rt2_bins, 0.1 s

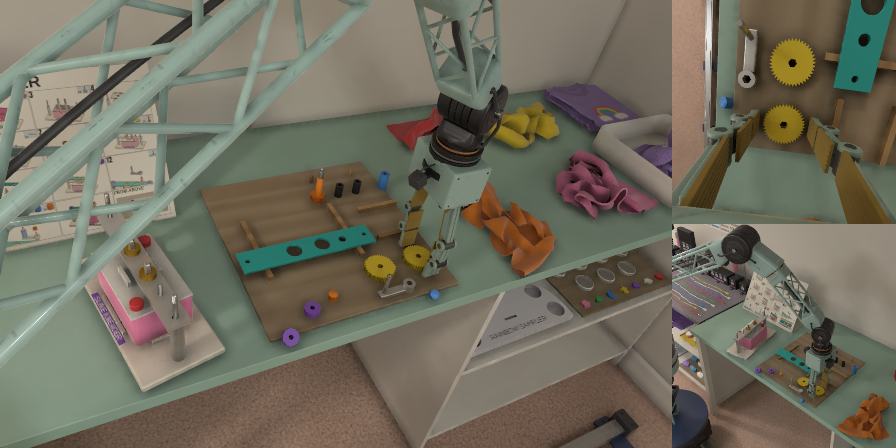R 916 -256 35, 0 0 -100, 65 76 0, 78. Base. Camera 78 -310 780, 72 20 -66, 39 -91 14

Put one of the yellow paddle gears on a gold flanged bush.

0 128 128 128 128 128 128 201 128 128 128
